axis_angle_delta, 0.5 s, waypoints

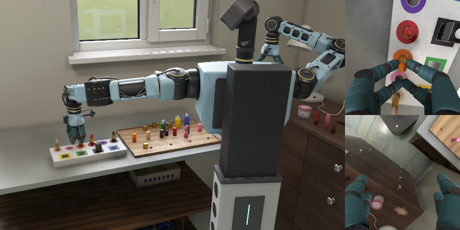R 422 -240 1121, 0 0 -100, 57 82 0, 112, tips 19 -66 131, 19 66 131, -19 66 131, -19 -66 131. L 306 636 844, 0 0 -100, -89 -46 0, 8, tips 19 12 129, 19 -12 130, -19 -5 127, -19 6 127. Base. Camera -1201 407 1552, 92 -12 -36, -11 -99 3

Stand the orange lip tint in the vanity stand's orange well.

right position: 0.0 0.1 0.0; ring: 0.0 0.0 0.0
left position: 0.0 0.0 0.5; rotation: 0.62 0.69 0.38 0.1; gripper: 1.8; thumb: 0.0 0.5 0.0; index: 0.0 -0.5 0.0; middle: 0.0 -0.5 0.0; ring: 0.0 0.5 0.0
base: 0.0 0.0 0.0
